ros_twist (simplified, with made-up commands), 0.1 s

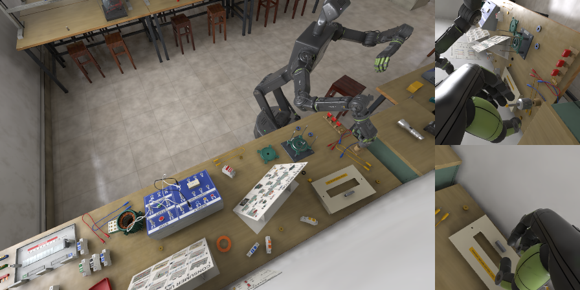R 534 -550 1127, 2 1 -100, 99 -15 2, 9, tips 17 30 106, 18 64 108, 6 44 74, -10 41 66, -21 39 60. L 474 28 1147, 47 -35 -81, 59 81 -1, 26, tips 15 -26 125, 21 -67 125, 4 -67 125, -13 -67 122, -28 -69 109. Base. Camera 312 -1412 2018, -34 38 -86, 79 61 -4

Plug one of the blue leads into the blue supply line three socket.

right_twist: {linear: {x: 0.000, y: 0.003, z: 0.002}, angular: {x: 0.00, y: 0.00, z: 0.00}}
right_gripper: {position: 0.009}
right_thumb: {thumb_x: 0.000, thumb_y: 0.000, thumb_z: 0.000}
right_index: {index_x: 0.000, index_y: 0.000, index_z: 0.000}
right_middle: {middle_x: 0.000, middle_y: 0.000, middle_z: 0.000}
right_ring: {ring_x: 0.000, ring_y: 0.000, ring_z: 0.000}
right_little: {little_x: 0.000, little_y: 0.000, little_z: 0.000}
left_twist: {linear: {x: 0.000, y: 0.003, z: 0.000}, angular: {x: 0.00, y: 0.00, z: 0.00}}
left_gripper: {position: 0.026}
left_thumb: {thumb_x: 0.000, thumb_y: 0.000, thumb_z: 0.000}
left_index: {index_x: 0.000, index_y: 0.000, index_z: 0.000}
left_middle: {middle_x: 0.000, middle_y: 0.000, middle_z: 0.000}
left_ring: {ring_x: 0.000, ring_y: 0.000, ring_z: 0.000}
left_little: {little_x: 0.000, little_y: 0.000, little_z: 0.000}
cmd_vel: {linear: {x: 0.062, y: 0.151}, angular: {z: 0.08}}
